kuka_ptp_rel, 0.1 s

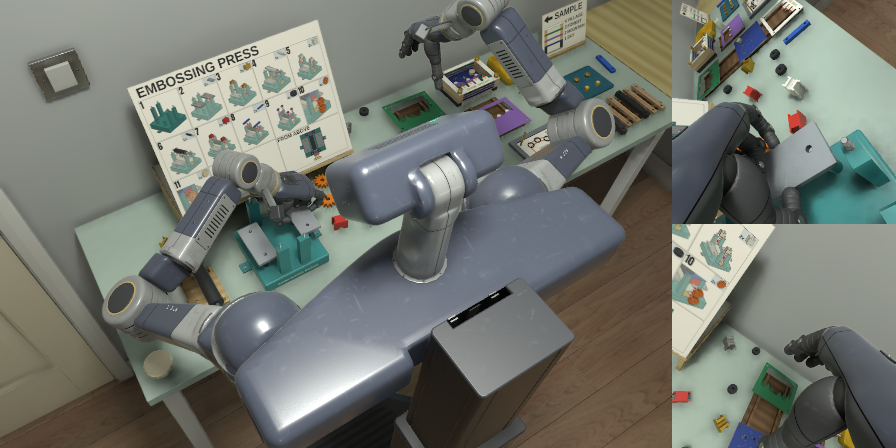R joints 68 92 -48 95 79 -99 22, 479 -350 334, 0 0 -100, 100 0 0, 96, tips 15 -12 123, 21 106 124, 4 106 125, -13 107 122, -28 104 102. L joints 24 66 -75 90 85 -71 -33, 441 -32 91, 0 0 -100, 1 100 0, 27, tips 16 -18 107, 16 -76 107, 6 -45 63, -10 -43 56, -22 -41 51. Torso joints 528. Base. Camera -259 300 1124, 50 -30 -81, -52 -86 0

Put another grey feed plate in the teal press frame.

L: PTP_REL {A1 0.10, A2 -0.51, A3 -0.29, A4 -0.12, A5 -0.36, A6 0.29, A7 -0.32}
L: GRIP(11.9)
